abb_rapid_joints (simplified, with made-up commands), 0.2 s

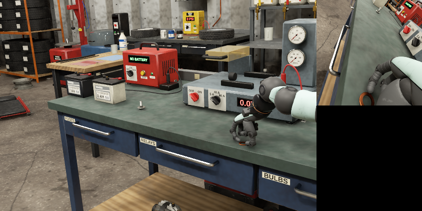R joints 1 -4 106 31 -63 -10, 435 -78 -2, 0 0 -100, 92 -40 0, 13, tips 16 26 108, 22 64 109, 5 44 68, -11 40 60, -27 38 55. Torso joints 409. Base. Camera -122 924 475, 65 -70 -28, -74 -67 -6
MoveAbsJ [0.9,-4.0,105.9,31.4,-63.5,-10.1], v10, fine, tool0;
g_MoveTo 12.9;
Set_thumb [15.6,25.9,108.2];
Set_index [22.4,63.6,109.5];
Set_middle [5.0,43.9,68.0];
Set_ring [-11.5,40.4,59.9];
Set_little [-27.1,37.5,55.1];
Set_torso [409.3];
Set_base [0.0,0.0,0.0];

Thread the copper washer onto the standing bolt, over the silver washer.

MoveAbsJ [0.6,-4.0,106.3,32.6,-63.9,-11.0], v30, fine, tool0;
g_MoveTo 0.0;
Set_thumb [16.4,29.2,107.7];
Set_index [22.4,59.4,108.1];
Set_middle [5.0,43.9,65.4];
Set_ring [-11.5,41.4,58.3];
Set_little [-27.1,38.0,54.0];
Set_base [0.2,0.0,0.0];
